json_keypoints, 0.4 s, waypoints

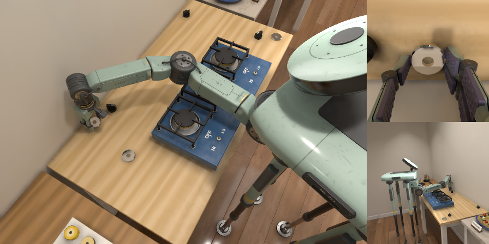R 725 433 20, 10 3 -99, -34 94 0, 51. Base. Camera 59 518 983, 38 -32 -87, -65 -76 0
{"arm": {"points": [713.1, 428.5, 139.5, 737.6, 399.5, 20.3, 713.4, 465.8, 20.1]}, "base": [0.0, 0.0, 0.000]}

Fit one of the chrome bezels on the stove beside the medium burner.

{"arm": {"points": [713.1, 428.4, 150.5, 736.6, 402.3, 31.4, 714.5, 462.9, 31.2]}, "base": [-0.1, -0.1, 0.000]}
